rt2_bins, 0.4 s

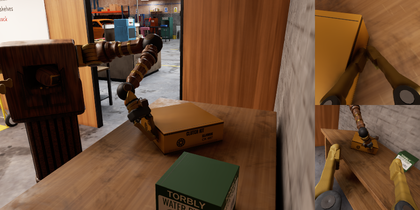R 430 -87 281, -1 100 -7, 100 1 7, 100. L 538 382 57, 61 32 -72, 47 -88 1, 0. Camera 1324 119 478, -89 32 -34, 35 94 -2

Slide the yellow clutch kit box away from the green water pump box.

0 128 128 128 128 128 128 0 126 134 128 129 129 130 254
